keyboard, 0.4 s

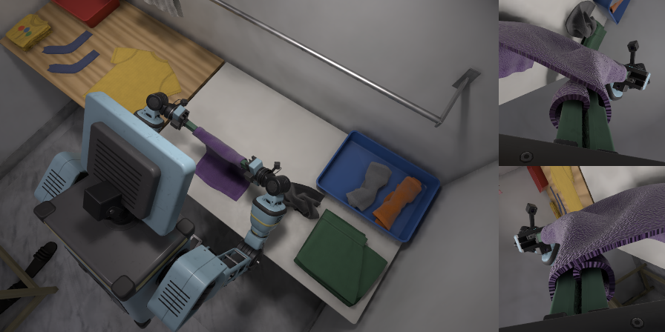R -92 1051 415, -72 34 61, 14 93 -35, 3. L -260 1053 546, 78 35 -52, 39 -92 -4, 3. Base. Camera 1267, -4 94 35, 100 5 0

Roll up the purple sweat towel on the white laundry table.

R> d22 f35 w31 k3 e1 l1 x3 L> d22 f36 w31 i1 q1 j3 x3
